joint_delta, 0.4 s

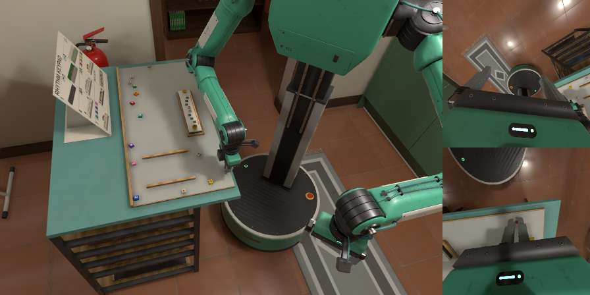R joints 4 27 -48 106 -160 88 94, 364 -153 42, 0 0 -100, 69 72 0, 9. L joints 57 41 -61 93 66 -95 44, 630 245 303, 0 0 -100, 0 -100 0, 110. Torso joints 889. Base. Camera 1039 115 1063, -57 -26 -78, -48 87 6

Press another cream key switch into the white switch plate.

R519514467486511474519501 L500500500499500500500500 B500500500
